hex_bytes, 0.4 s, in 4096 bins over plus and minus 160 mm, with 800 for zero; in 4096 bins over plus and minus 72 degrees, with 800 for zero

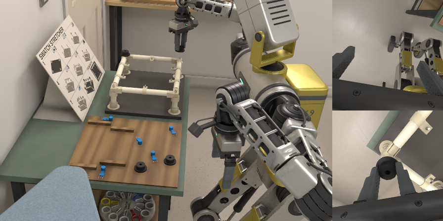R 100 754 1732, 0 100 -1, -69 0 -73, 29. L 176 696 850, 0 100 0, -11 0 99, 110. Base. Camera 920, 3 53 85, 100 -5 0

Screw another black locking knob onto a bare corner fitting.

7FE7FB897800800800FFF800800800800800800000800800800
